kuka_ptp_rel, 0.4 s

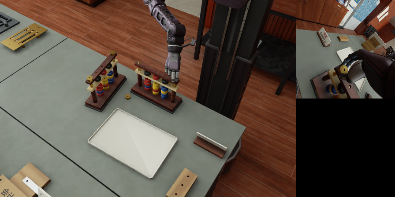R joints 5 44 -52 126 8 -60 37, 326 -85 196, -1 0 -100, 87 49 -1, 21, tips 12 23 104, 20 56 105, 5 56 105, -8 34 49, -18 33 45. Torso joints 921. Base. Camera 1102 362 1061, -52 -41 -75, -60 80 -1

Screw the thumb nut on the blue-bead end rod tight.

PTP_REL {A1 -12.42, A2 -19.47, A3 12.13, A4 -0.61, A5 -22.22, A6 -15.83, A7 10.61}
GRIP(5.8)
SET_thumb({thumb_x -0.8, thumb_y 1.2, thumb_z -0.1})
SET_index({index_x -0.2, index_y -0.4, index_z -0.1})
SET_middle({middle_x -0.9, middle_y -1.2, middle_z 0.2})
SET_ring({ring_x 0.1, ring_y 0.9, ring_z -1.1})
SET_little({little_x -0.1, little_y 1.0, little_z 0.1})
